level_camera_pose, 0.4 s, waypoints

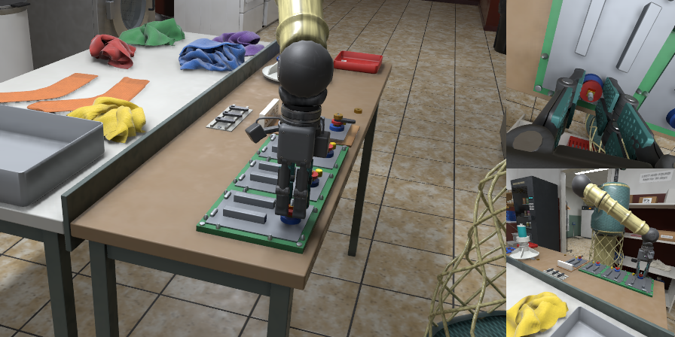R 92 466 872, 0 100 0, 23 0 97, 26. Camera 515, 2 42 91, 100 -5 0
R523616468500600500523500597026

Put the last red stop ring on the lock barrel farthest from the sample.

R523617468500600500523500597036
